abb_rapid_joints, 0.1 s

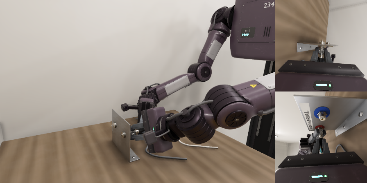R joints 27 -7 9 47 -60 -7 65, 641 40 875, 52 85 -12, 1 -14 -99, 9. L joints 59 30 -82 56 -19 28 133, 678 52 876, 40 -82 -42, 4 -44 90, 17. Torso joints 762. Camera 861 511 1133, -38 -89 -25, -92 39 2
T_ROB_R: MoveAbsJ [26.8,-6.6,8.9,46.8,-59.7,-7.1,65.2], vmax, fine, tool0;
T_ROB_R: g_MoveTo 9.1;
T_ROB_L: MoveAbsJ [58.8,29.8,-82.1,55.5,-19.0,28.3,132.6], vmax, fine, tool0;
T_ROB_L: g_MoveTo 17.4;
Set_torso [762.1];

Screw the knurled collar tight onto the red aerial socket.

T_ROB_R: MoveAbsJ [26.9,-6.5,8.9,46.7,-59.7,-6.9,65.1], vmax, fine, tool0;
T_ROB_R: g_MoveTo 0.0;
T_ROB_L: MoveAbsJ [66.7,29.3,-87.6,60.3,-28.9,15.1,132.4], vmax, fine, tool0;
T_ROB_L: g_MoveTo 11.0;
